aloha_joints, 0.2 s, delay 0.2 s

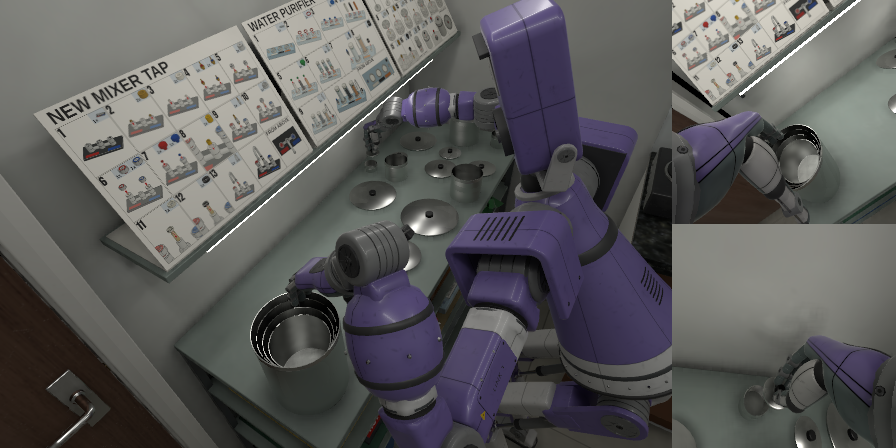R joints 122 40 -100 59 -119 56 -123, 729 -345 83, 7 -4 -100, 90 -43 8, 6, tips 16 36 124, 24 57 126, 6 57 125, -10 43 56. L joints 6 75 84 126 97 -111 23, 304 408 301, 0 0 -100, -100 0 0, 96, tips 15 12 123, 21 -106 124, 4 -106 125, -13 -107 122. Torso joints 362. Base. Camera -6 701 847, 52 -55 -65, -79 -60 -11
[0.097, 1.311, 1.475, 2.204, 1.696, -1.936, 0.402, 1.00, 0.015, 0.012, 0.123, 0.021, -0.106, 0.124, 0.004, -0.106, 0.125, -0.013, -0.107, 0.122, 2.134, 0.698, -1.746, 1.035, -2.077, 0.969, -2.141, 0.07, 0.016, 0.036, 0.124, 0.024, 0.057, 0.126, 0.006, 0.057, 0.125, -0.010, 0.043, 0.056, 0.362, 0.000, 0.000, 0.000]

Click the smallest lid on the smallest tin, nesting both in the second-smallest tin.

[0.097, 1.310, 1.474, 2.203, 1.695, -1.935, 0.402, 1.00, 0.015, 0.012, 0.123, 0.021, -0.106, 0.124, 0.004, -0.106, 0.125, -0.013, -0.107, 0.122, 2.118, 0.684, -1.751, 1.043, -2.099, 0.964, -2.103, 0.00, 0.016, 0.047, 0.120, 0.023, 0.052, 0.124, 0.006, 0.051, 0.123, -0.010, 0.042, 0.056, 0.362, 0.000, 0.000, 0.000]
